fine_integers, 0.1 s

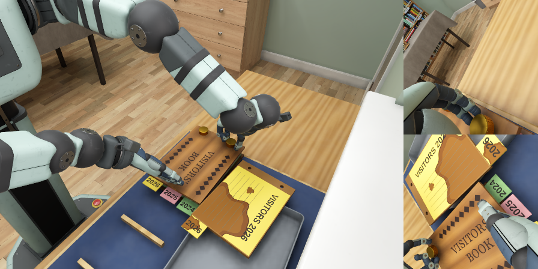R 432 180 146, 21 98 -3, 33 -10 -94, 26, tips 46 87 62, 22 121 81, 3 130 85, -14 119 85. L 492 338 69, -1 0 -100, 92 -39 -1, 32, tips 13 -17 104, 20 -62 105, 5 -61 105, -8 -34 55. Base. Camera 717 -154 595, -40 61 -68, 84 55 1
43203,18044,14635,-16113,-1101,-4355,2583,4647,8711,6200,2214,12139,8068,346,12969,8457,-1441,11936,8500,49205,33783,6943,-26171,-17258,112,3185,1288,-1728,10434,1962,-6198,10550,484,-6150,10540,-826,-3354,5536,0,0,0

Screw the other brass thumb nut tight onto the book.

43128,17931,14143,-16183,-1046,-4265,2835,4656,8706,6202,2217,12247,7986,-54,13369,7857,-1441,11836,8500,49293,33841,6856,-26200,-17225,134,3177,1308,-1756,10438,1960,-6259,10478,483,-6142,10543,-828,-3354,5547,0,-2,-2
